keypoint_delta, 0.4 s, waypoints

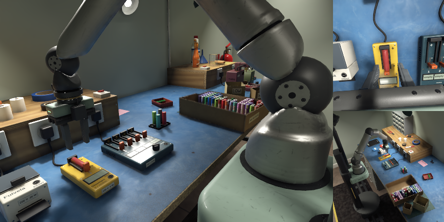R -260 270 540, 0 100 0, 62 0 78, 40. Base. Camera 1134, -1 33 95, 100 3 0

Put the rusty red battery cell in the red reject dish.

R498525493507500508494500493
